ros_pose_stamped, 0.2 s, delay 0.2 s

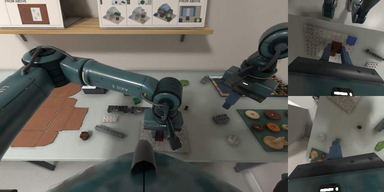R 357 -289 157, -1 0 -100, 78 63 -1, 0. L 293 -56 64, 0 0 -100, 7 100 0, 30. Base. Head 0 46. Camera 110 0 453, 70 0 -72, 0 -100 0
right_pose: {position: {x: 0.3566, y: -0.2891, z: 0.1566}, orientation: {x: -0.430, y: -0.903, z: 0.003, w: 0.005}}
right_gripper: {position: 0.0000}
left_pose: {position: {x: 0.2928, y: -0.0562, z: 0.0635}, orientation: {x: -0.035, y: -0.999, z: -0.001, w: 0.002}}
left_gripper: {position: 0.0303}
base: {forward: 0.0000, left: 0.0000, turn_left: 0.000}
head: {pan: 0.000, tilt: 0.799}

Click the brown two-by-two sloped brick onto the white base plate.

right_pose: {position: {x: 0.3566, y: -0.2890, z: 0.1565}, orientation: {x: -0.430, y: -0.903, z: 0.003, w: 0.005}}
left_pose: {position: {x: 0.2918, y: -0.0590, z: 0.0575}, orientation: {x: -0.043, y: -0.999, z: 0.004, w: 0.003}}
left_gripper: {position: 0.0000}
base: {forward: -0.0001, left: 0.0001, turn_left: 0.000}
